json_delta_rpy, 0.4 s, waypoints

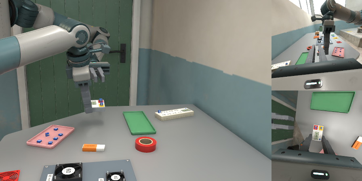R 576 87 77, -11 35 -93, 65 -68 -34, 44. L 558 174 153, 71 -70 -10, -70 -71 0, 15. Camera 1075 -509 332, -45 86 -25, 88 47 4

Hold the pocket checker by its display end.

{"right": {"position": {"x": -36.0, "y": 15.7, "z": -46.7}, "rotation": {"roll": -13.2, "pitch": -13.3, "yaw": -3.9}, "grip": 0.27}, "left": {"position": {"x": -23.3, "y": 22.2, "z": 42.1}, "rotation": {"roll": -0.1, "pitch": 0.0, "yaw": -0.5}}}
